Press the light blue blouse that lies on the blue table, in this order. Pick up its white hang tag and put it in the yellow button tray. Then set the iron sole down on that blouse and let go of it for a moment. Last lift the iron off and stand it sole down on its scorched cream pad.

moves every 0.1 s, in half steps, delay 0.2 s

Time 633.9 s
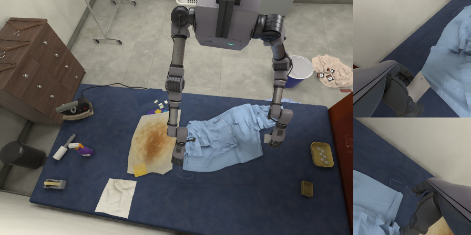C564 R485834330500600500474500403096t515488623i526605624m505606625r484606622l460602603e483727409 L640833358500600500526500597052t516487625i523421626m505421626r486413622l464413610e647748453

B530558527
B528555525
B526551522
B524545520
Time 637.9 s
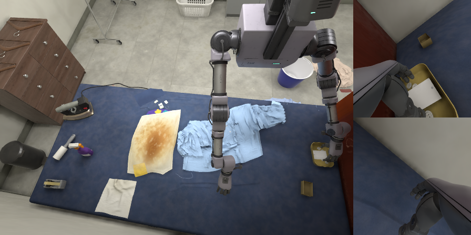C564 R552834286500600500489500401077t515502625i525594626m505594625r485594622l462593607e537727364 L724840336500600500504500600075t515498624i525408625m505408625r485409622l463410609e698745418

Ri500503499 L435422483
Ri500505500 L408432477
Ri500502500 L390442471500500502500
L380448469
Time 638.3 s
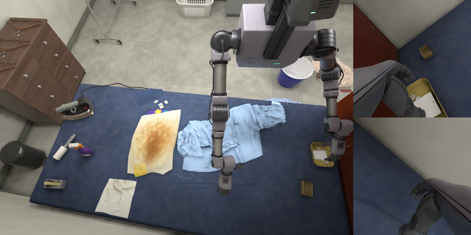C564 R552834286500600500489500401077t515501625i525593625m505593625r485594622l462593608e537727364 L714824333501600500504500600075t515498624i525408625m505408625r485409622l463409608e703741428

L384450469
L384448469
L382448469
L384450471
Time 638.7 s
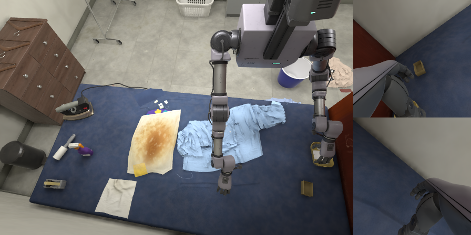C564 R552834286500600500489500401079t515500625i525593626m505594625r485594622l462593608e537727364 L689813327500600500504500600075t515498624i525408625m505408625r485409622l463409608e692748431

L390452471
L400458474
L412462475
L429470480
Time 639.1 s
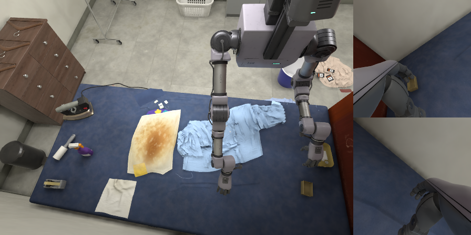C564 R552834286500600500489500401079t515500625i525593626m505594625r485594622l462593608e537727364 L665802320500600500504500600075t515498624i525408625m505408625r485409622l463409608e669757426

L445476486
L470488494
hold
hold
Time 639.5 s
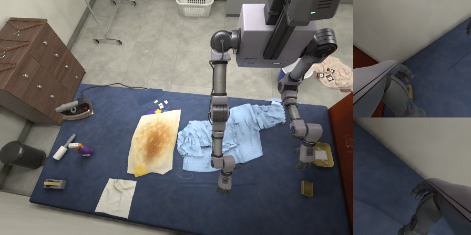C564 R552834286500600500489500401079t515500625i525593626m505594625r485594622l462593608e537727364 L652797317500600500504500600075t515498624i525408625m505408625r485409622l463409608e650760421

hold
hold
R498500500
L500502502
hold
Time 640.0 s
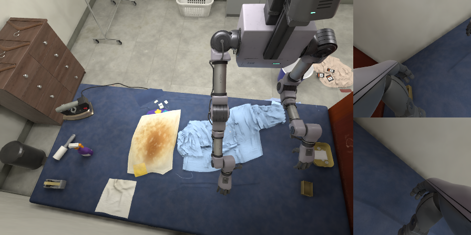C564 R552834286500600500489500401079t515500625i525593626m505594625r485594622l462593608e537727364 L651796317500600500504500600075t515498624i525408625m505408625r485409622l463409608e648760420

L498500500
hold
hold
R498502500500500502500
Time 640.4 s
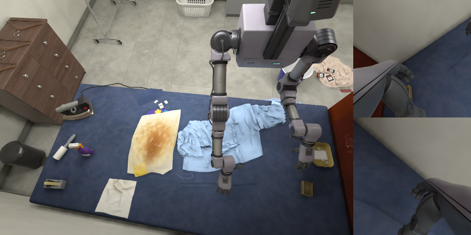C564 R552834286500600500489500401079t515500625i525593626m505594625r485594622l462593608e537727364 L651796317500600500504500600075t515498624i525408625m505408625r485409622l463409608e648760420

R490502499498500502500
R478504496494500504500
R459506491487500507500
R444510492483500511500
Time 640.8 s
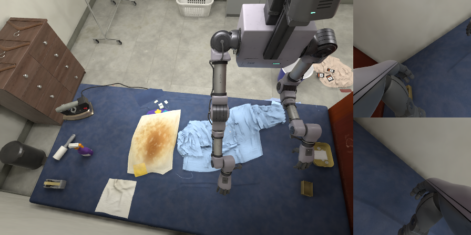C564 R551835286499600499489499401079t515500625i525593626m505594625r485594622l462593608e537727364 L651796317500600500504500600075t515498624i525408625m505408625r485409622l463409608e648760420

R430508493479498514500e480530529
R418506492475496516500e475534536
R406502495471494518500e470542548
R401498504470490520500
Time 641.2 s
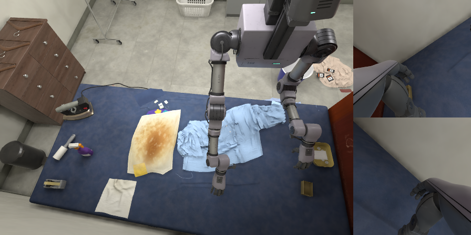C564 R540836284492599488490487401079t515500625i525593625m505594625r485594622l462593608e533732369 L651796317500600500504500600075t515498624i525408625m505408625r485409622l463409608e648760420

R397492512468486522500
R400486520470480524500e464550575
R407480533474474526500e466544582
R412472543480468525500e461538589
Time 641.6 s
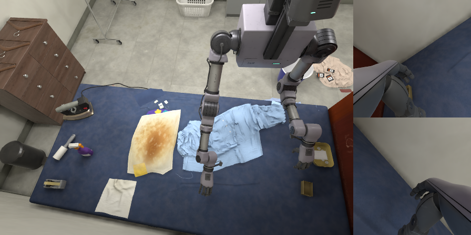C564 R521836283481593469499468405079t515500625i525594625m505594625r485594622l462593608e525742380 L651796317500600500504500600075t515498624i525408625m505408625r485409622l463409608e648760420

R415468556484464521500e455534593
R425456556489466507500
R436450553499470490500
R444446554509472483500
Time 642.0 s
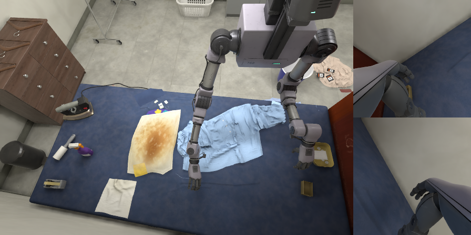C564 R499830291476581446529453416079t515499625i525594625m505594625r485594622l462593608e517750398 L651796317500600500504500600075t515498624i525408625m505408625r485409622l463409608e648760420

R453452559518476481500
R459456567525480484500
R461462569531486486500
R463464569535490491500
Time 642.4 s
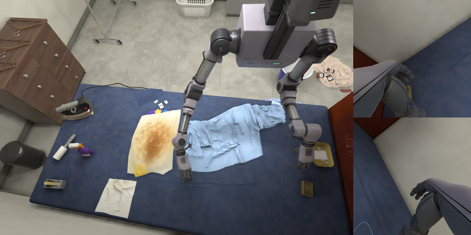C564 R488819303495585447542454422079t515499625i525594625m505594625r485594622l462593608e504750413 L651796317500600500504500600075t515498624i525408625m505408625r485409622l463409608e648760420

R465466569537494495500
R467470566536500497500
R469470560534504501500
R474472550530504502500
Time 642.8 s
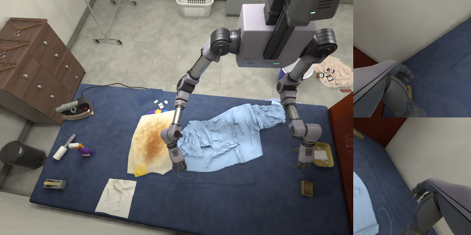C564 R480812319504595470546471416079t515499625i525594625m505594625r485594622l462593608e494747424 L651796317500600500504500600075t515498624i525408625m505408625r485409622l463409608e648760420

R476476544526506504500
R481480535522506504500
R486484525516506503500
R491490515510504503500
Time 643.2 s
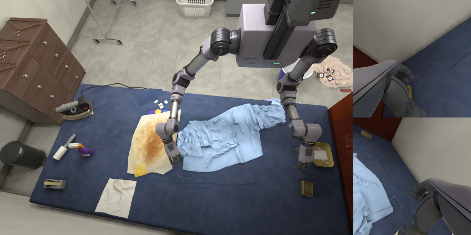C564 R474806332502600492543492410079t515499625i525594625m505594625r485594622l462593608e487742431 L651796317500600500504500600075t515498624i525408625m505408625r485409622l463409608e648760420

hold
hold
hold
hold
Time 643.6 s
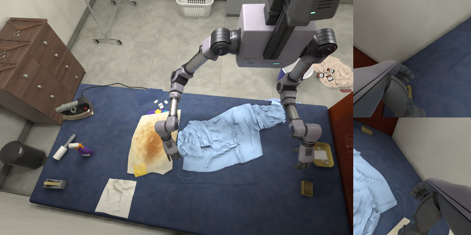C564 R472804336500600500541500409079t515499625i525594625m505594625r485594622l462593608e485741433 L651796317500600500504500600075t515498624i525408625m505408625r485409622l463409608e648760420

hold
B499497500
B497493500
B496488500
B494483500
B492477499
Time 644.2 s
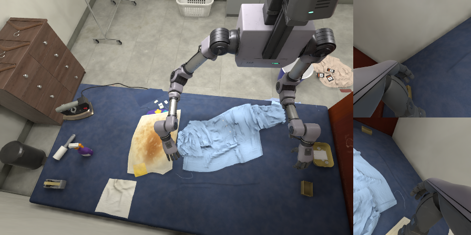C564 R470804336500600500541500409079t515499625i525594625m505594625r485594622l462593608e484741433 L649796318500600500504500600075t515498624i525408625m505408625r485409622l463409608e647760421

B490472499
B489468500
B487463500
B486459499
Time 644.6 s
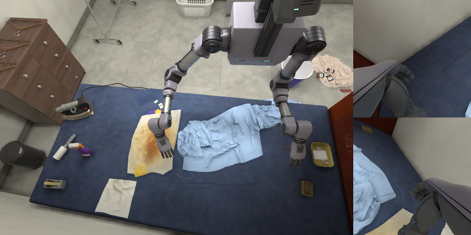C564 R460804341500600500540500409079t515499625i525594625m505594625r485594622l462593608e475741437 L639796322500600500504500600075t515498624i525408625m505408625r485409622l463409608e638760425

B485456499
B483452499
B482448500
B481444499
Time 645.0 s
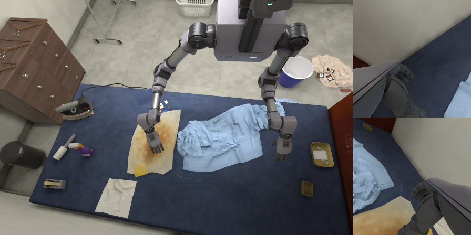C564 R445804348500600500540500408079t515499625i525594625m505594625r485594622l462593608e459741445 L624796329500600500504500600075t515498624i525408625m505408625r485409622l463409608e622760432

B480441499
B478438499
B477436499
B477434499
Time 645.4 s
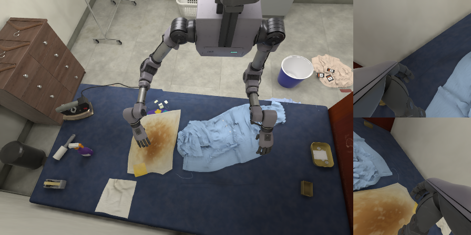C564 R419804361500600500540500408079t515499625i525594625m505594625r485594622l462593608e436741456 L598796341500600500505500600075t515498624i525408625m505408625r485409622l463409608e599760443

B476431499
B476430499
B476429499
B475429499
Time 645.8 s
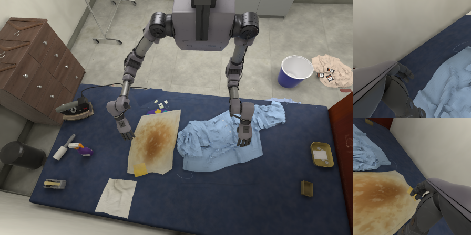C564 R392804374500600500540500408079t515499625i525594625m505594625r485594622l462593608e409741469 L570796354500600500505500600075t515498624i525408625m505408625r485409622l463409608e572760456

B475429499
B475429499
B476430499
B476430499
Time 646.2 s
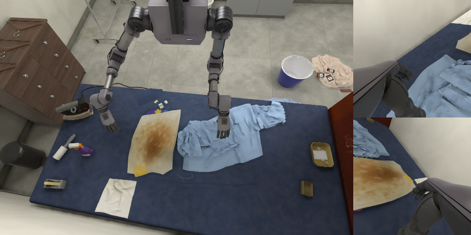C564 R362804389500600500540500408079t515499625i525594625m505594625r485594622l462593608e380741484 L541796368500600500505500600075t515498624i525408625m505408625r485409622l463409608e543760470

L502500500 B476430499
R496498502 B476432499
B477434499
B478437499
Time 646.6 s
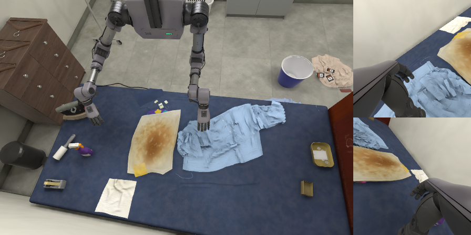C564 R336804402500600500539500408079t515499625i525594625m505594625r485594622l462593608e351741498 L515796380500600500506500600075t515498624i525408625m505408625r485409622l463409608e514760484

B479438499
B479440499
B480443499
B482448500
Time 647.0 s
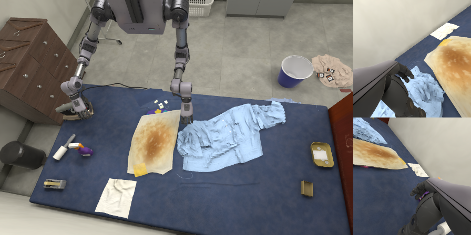C564 R307804416500600500539500408079t515499625i525594625m505594625r485594622l462593608e325741511 L486796394500600500506500600075t515498624i525408625m505408625r485409622l463409608e488760496

B483451500
B484456499
B486460499
B487463500
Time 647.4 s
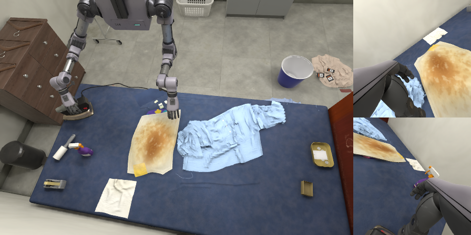C564 R285803427500600500539500408079t515499625i525594625m505594625r485594622l462593608e303741522 L464796405500600500506500600075t515498624i525408625m505408625r485409622l463409608e466760507

B489468500
B491473499
B493478499
B494482500
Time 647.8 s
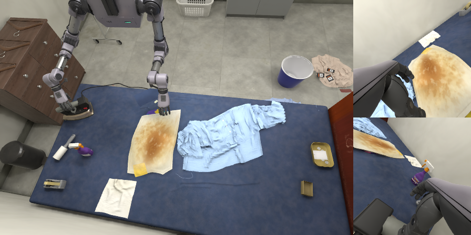C564 R271804434500600500539500408079t515499625i525594625m505594625r485594622l462593608e288741530 L450796412500600500506500600075t515498624i525408625m505408625r485409622l463409608e451760514

B495487500
B497493500
hold
hold
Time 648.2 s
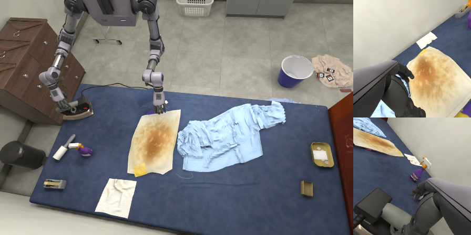C564 R264803438500600500539500408079t515499625i525594625m505594625r485594622l462593608e280741534 L443796415500600500506500600075t515498624i525408625m505408625r485409622l463409608e443760518

hold
hold
hold
R510522505500496500500t500498500m500499500l500501500
R520546509500492500500t500502500i500496500m500496500r500496500l500498501
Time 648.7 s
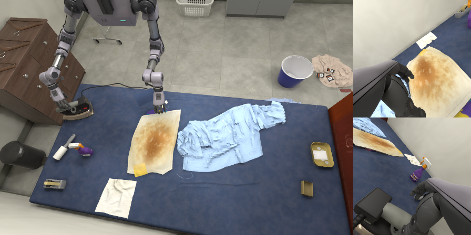C564 R265804437500600500539500408079t515499625i525594625m505594625r485594622l462593608e280741534 L444796415500600500506500600075t515498624i525408625m505408625r485409622l463409608e443760518

R519562511i500495500m500495500r500495500l501496501
R510564507i500495500m500495500r500495500l501495502
R504560502t500502499i500495500m500495500r500495500
R502556500t500502499i500495500m500495500r500495500l501495501
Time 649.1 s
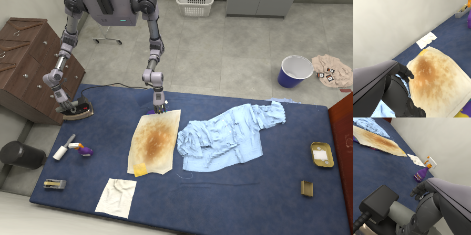C564 R268812439500600500542500409075t515501625i524590625m505590625r485591622l463591608e284744533 L444796415500600500506500600075t515498624i525408625m505408625r485409622l463409608e443760518

R500546500t500503500i500495500m500495500r500495500l501495500
R500538500t500505500i500495500m500495500r500495500
R498520500t500506500i500495500m500495500r500495500l501497499
R500508500i500495500m500495500r500495500l501496500
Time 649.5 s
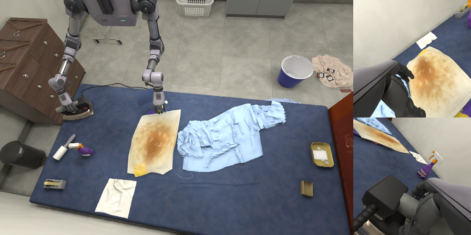C564 R268823439500600500542500409066t515503624i524584625m505584625r486585622l464584610e289747528 L444796415500600500506500600075t515498624i525408625m505408625r485409622l463409608e443760518

Rt500505500i500495500m500495500r500495500l501495500
Rt500505500i500495500m500495500r500495500l501494500
Rt499505500i500495500m500495500r500495500l501495500
Rt499505500i500495500m500495500r500495500l501495500
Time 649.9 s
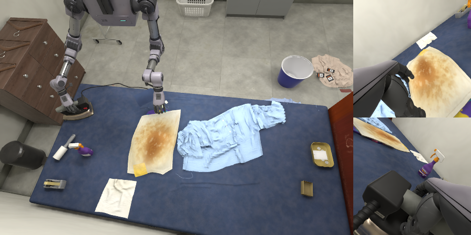C564 R268826439500600500542500409053t516510624i523578625m505578625r486578622l465579609e290748527 L443796415500600500506500600075t515498624i525408625m505408625r485409622l463409608e443760518

Rt500505500i500495500m500495500r500495500l501495500
Rt500505500i500495500m500495500r500495500l501495500
Rt500505500i500495500m500495500r500495500l501495500
Rt500505500i500495500m500495500r500495500l501495500
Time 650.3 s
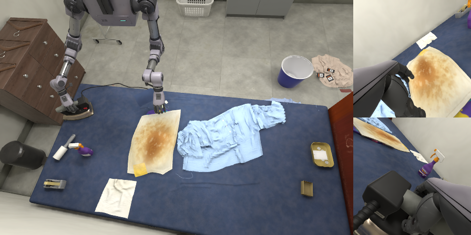C564 R268826439500600500542500409041t515516624i523571625m505571625r487572622l467572609e290748527 L444796415500600500506500600075t515498624i525408625m505408625r485409622l463409608e443760518

Rt500505500i499495500m500495500r500495500l501495500
Rt500505500i499495500m500495500r500495500l501495500
Rt500499500i499495500m500495500r500495500l501495500
Rt500499500i499494500m500495500r500495500l501495500
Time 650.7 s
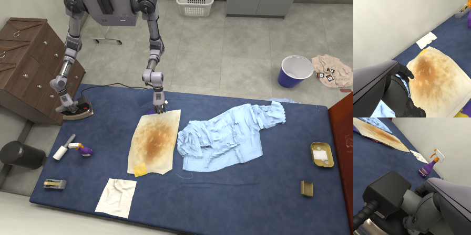C564 R268826439500600500542500409029t515522624i522565625m505565625r488566622l468566609e290748527 L444796415500600500506500600075t515498624i525408625m505408625r485409622l463409608e443760518

Ri499494500m500494500r500495500l501495500
Ri499494500m500494500r500495500l501495500
R500502500i499494500m500494500r500495500l501495500
Ri500499500m500494500r500495500l500500499
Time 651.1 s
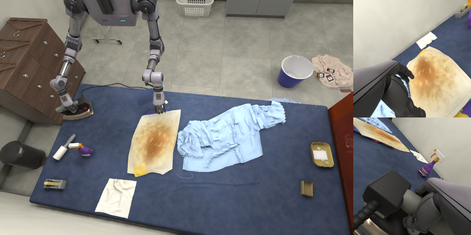C564 R268826439500600500542500409022t515521624i521558626m505558626r488559622l469560609e290748527 L444796415500600500506500600075t515498624i525408625m505408625r485409622l463409608e443760518

Rt501517497i499492497m500497498r501493500l500499500
Rt503532491i499485493m500495496l500499500
Rt504539485i498479490m500494495l500498500
Rt504534487l500495499
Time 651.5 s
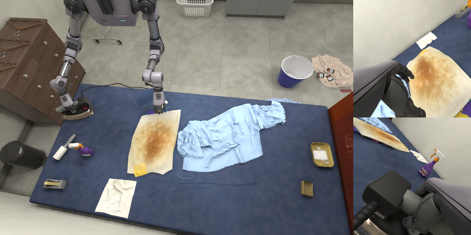C564 R268826439500600500542500409019t515520624i521556626m505552626r489554622l470558609e290748526 L444796415500600500506500600075t515498624i525408625m505408625r485409622l463409608e443760518

Rt503529489l500494498
Ri498480491r500499499l500493498
Rl500495499
Rl500497499
hold
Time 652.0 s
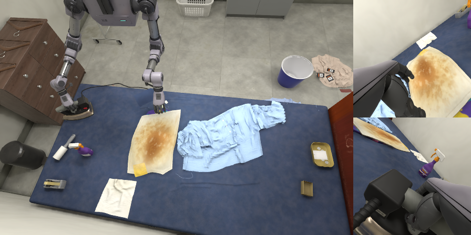C564 R268827440500600500542500409005t515530622i521554624m505545620r489549621l470558609e290748527 L443796415500600500506500600075t515498624i525408625m505408625r485409622l463409608e443760518

hold
R502480494
R502464494
R500442492t504531487i498481491r500496498l500499500
R495418486
R489398481
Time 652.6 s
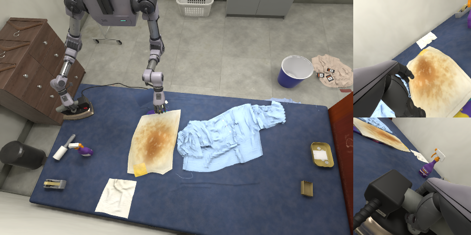C564 R269827441501600501542500409005t515530622i521555625m505545620r489549621l470558609e290748528 L444796415500600500506500600075t515498624i525408625m505408625r485409622l463409608e443760518

R489398483
R491408487
R493422490500498502500
R497444490
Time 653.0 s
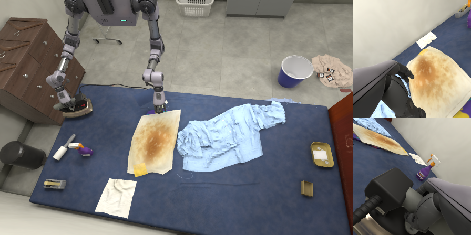C564 R269814440501600500542500409005t517531622i521555624m505546620r489549621l469560609e285745533 L444796415500600500506500600075t515498624i525408625m505408625r485409622l463409608e443760518

hold
R494450494
R492450494
hold
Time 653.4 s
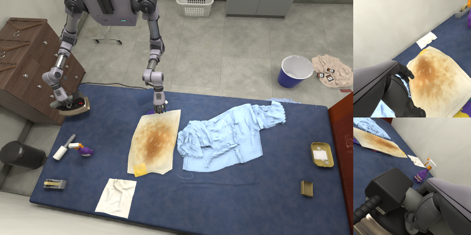C564 R269807440500600500542500409005t517531622i521555624m505546620r489549621l469560609e282742535 L444796415500600500506500600075t515498624i525408625m505408625r485409622l463409608e443760518

hold
B500501501
B501506503
B503512507
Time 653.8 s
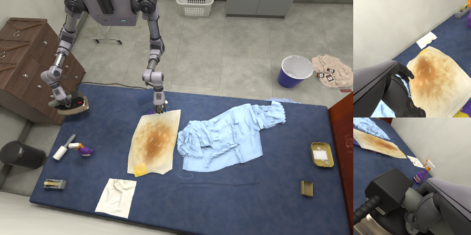C564 R269804440500600500542500409005t517531622i521555624m505546620r489549621l469560609e280741536 L444796415500600500506500600075t515498624i525408625m505408625r485409622l463409608e443760518

B505519511
B507526516
R499480492 B509533519
B510538523
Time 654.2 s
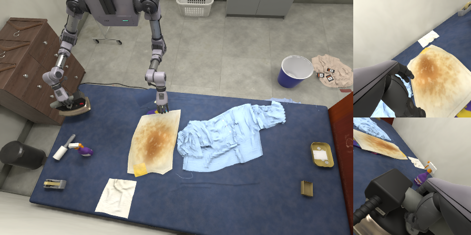C564 R274803436500600500544500410005t517531622i521555624m505546620r489549621l469560609e284741533 L450796415500600500504500600075t515498624i525408625m505408625r485409622l463409608e447760518

B511544526
B511549529
R497474492 B513554532
B514558534
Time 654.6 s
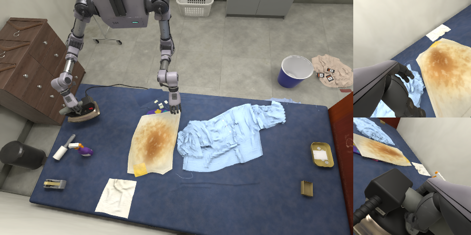C564 R293804425500600500549500413005t517531622i521555624m505546620r489549621l469560609e300741520 L470796413500600500499500600075t515498624i525408625m505408625r485409622l463409608e464760516

B515562536
B515564538
B515566540
B515569541
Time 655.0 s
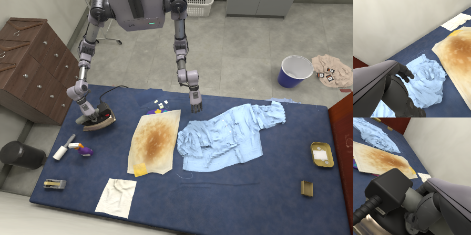C564 R333804405500600500558500419005t517531622i521555624m505546620r489549621l469560609e326741502 L510796413500600500488500599075t515498624i525408625m505408625r485409622l463409608e489760515

B516572543
B517574543
B517574543
B516571542
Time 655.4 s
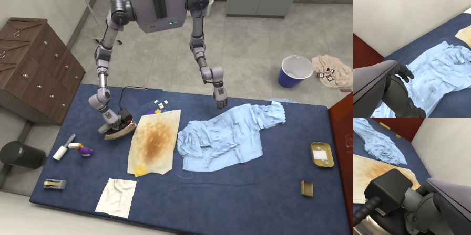C564 R377804390500600500568500427005t516531622i521555624m505546620r489549621l469560609e359741485 L551796419500600500476500597075t515498624i525408625m505408625r485409622l463409608e519760517

B516568541
B516569541
B515565539
B514562537
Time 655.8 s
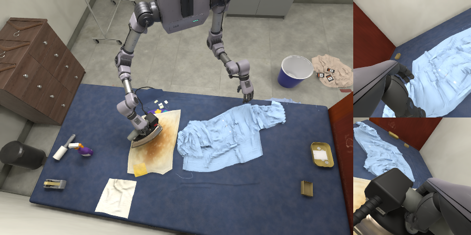C564 R420804380500600500576500435004t517531622i521555624m505546620r489549621l469561609e396741471 L590796429500600500465500594075t515498624i525408625m505408625r485409622l463409608e551760523

B514558534
B513554532
B512549529
B510544526
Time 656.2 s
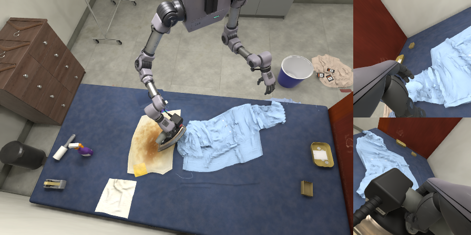C564 R465804375501600500583500444004t516531622i521555624m505546620r489549621l469561610e429741463 L628796443500600500455500589075t515498624i525408625m505408625r485409622l463409608e577760532

B509538523
B508533520
B507527516
B506520512
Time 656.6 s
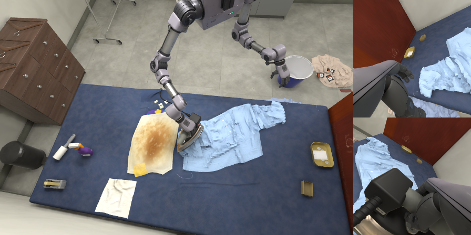C564 R501804375500600500588500452004t516531622i521555624m505546620r489549621l469561610e453741459 L657796457500600500447500585075t515498624i525408625m505408625r485409622l463409608e595760540

B504513508
hold
hold
hold
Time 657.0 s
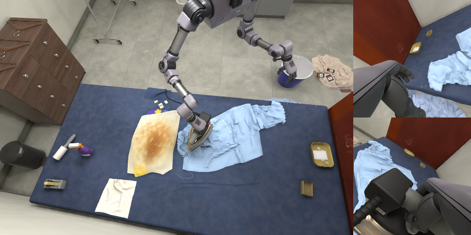C564 R515804375501600501589500455004t516531622i521555624m505546620r489549621l469561610e465741458 L668796464500600500444500583075t515498624i525408625m505408625r485409622l463409608e604760545

hold
hold
hold
hold
